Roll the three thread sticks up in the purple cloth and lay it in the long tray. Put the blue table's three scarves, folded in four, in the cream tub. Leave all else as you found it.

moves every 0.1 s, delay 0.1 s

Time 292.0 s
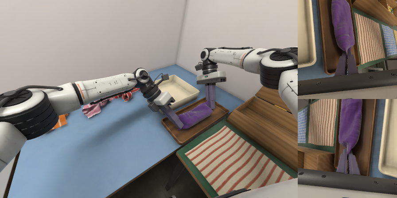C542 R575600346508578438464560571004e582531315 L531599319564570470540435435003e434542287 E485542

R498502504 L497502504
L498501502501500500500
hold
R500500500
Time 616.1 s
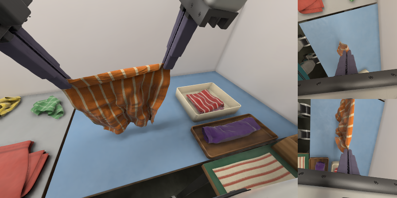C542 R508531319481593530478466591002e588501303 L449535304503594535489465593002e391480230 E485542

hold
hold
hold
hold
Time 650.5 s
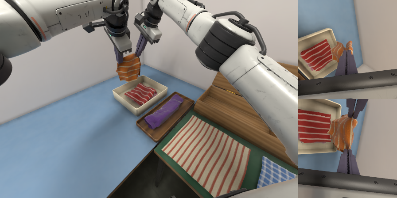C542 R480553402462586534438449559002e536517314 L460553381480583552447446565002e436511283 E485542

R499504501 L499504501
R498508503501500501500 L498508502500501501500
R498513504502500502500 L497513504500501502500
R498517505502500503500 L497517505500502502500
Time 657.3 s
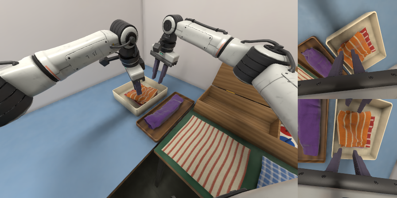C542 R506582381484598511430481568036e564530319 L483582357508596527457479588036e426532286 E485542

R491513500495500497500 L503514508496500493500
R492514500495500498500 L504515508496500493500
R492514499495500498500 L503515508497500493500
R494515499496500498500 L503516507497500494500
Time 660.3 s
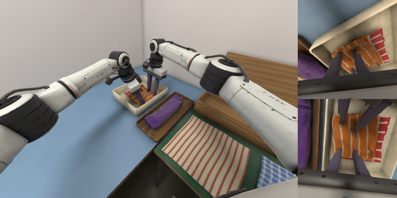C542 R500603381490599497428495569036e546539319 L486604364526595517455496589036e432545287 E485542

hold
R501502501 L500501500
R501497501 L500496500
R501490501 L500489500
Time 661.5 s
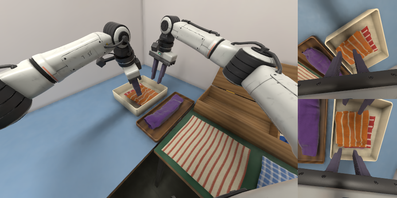C542 R506581383483598509430482569036e561532319 L482581357513596525460483590036e425533286 E485542

R503494501 L498494497501501502500
L500498499500500501500
L500500500
hold
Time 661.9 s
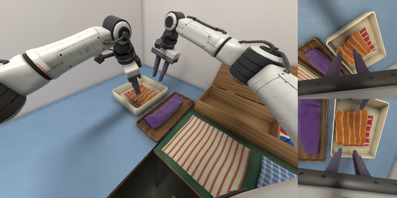C542 R508579383481598510430479568036e565531319 L481579356510596526460480590036e424530285 E485542

R499499500500500500540 L500500499500500500540
R500496496500501500540 L498496497500501500540
R502492492500502499540e508493498 L495491493499502501540
R505485487500502499540 L492485488499504502540
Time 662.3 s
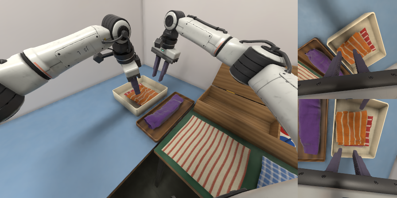C542 R508577382482598511431480569036e567529318 L480577355510596525462480590059e423529285 E485542

R506481482499503499540 L490481484500505502540
R506478476498504499540 L488479480499505502540
R507477473499505499540 L485479477498506503540
R509481470499506499531 L484483475498507503522
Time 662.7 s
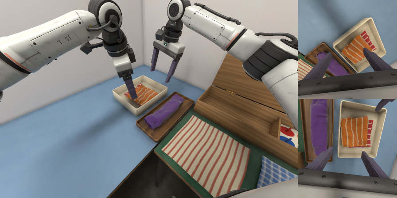C542 R511568372484598511435481573116e574526317 L475568346509597523470480593124e416525282 E485542

R510486467498506499500 L483488474498506503500
R510490465497506498500 L482492473498506502500
R511491464497507498500e519494492 L482494472498507502500
R511491463497507499500 L482495471497507502500
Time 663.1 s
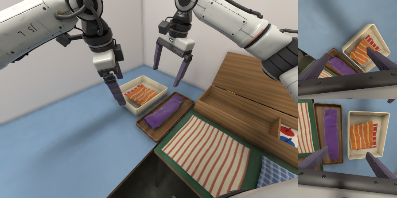C542 R515562356487599511442484580128e584524313 L467564334507598521481481596128e406524278 E485542

R511491463497506498500 L482494472498506502500e478488485
R511491464497506498500e516489490 L482495472498506503500e477479481
R510491464498506498500e516486489 L482495472497506503500e480484482
R509493467498506499500e513491491 L484495474497506502500e483492485
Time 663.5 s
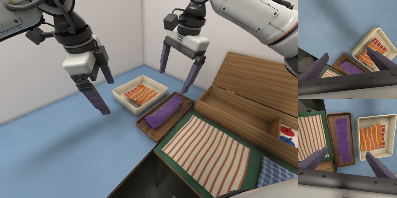C542 R520558342490599509449487585128e590521310 L460561323506598518490483598128e398519272 E485542

R508494472497505499500e510491492 L486496479498505501500e485493486
R506495480498504499500e508490492 L490497485498504501500e489492488
R504497486499502499500e505492494 L493498489e493492491
R502499493e503496497 L496499494499501501500
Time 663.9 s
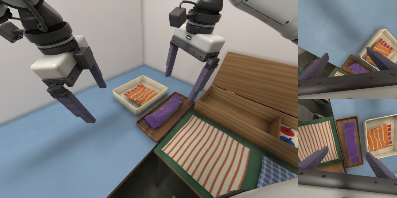C542 R523556331493599508456489589128e595516306 L454559314505599515497485599128e390514265 E485542

R500499498499500500500
hold
hold
hold
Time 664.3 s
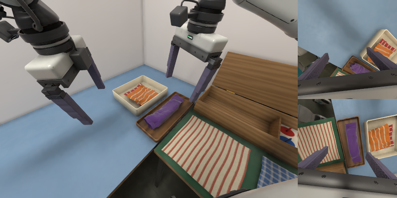C542 R523556330493599507456490589128e596516305 L454559313504599514498486599128e390514264 E485542

hold
hold
hold
hold
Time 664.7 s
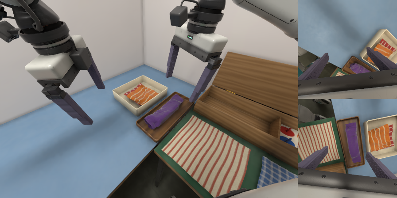C542 R523556330493599507456490589128e596516305 L454560313504599514498486599128e390514265 E485542

hold
hold
hold
hold
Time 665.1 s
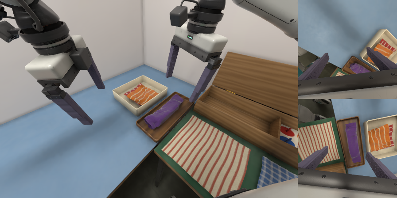C542 R523556330493599507456490589128e596516305 L454560313504599514498486599128e390514265 E485542

done
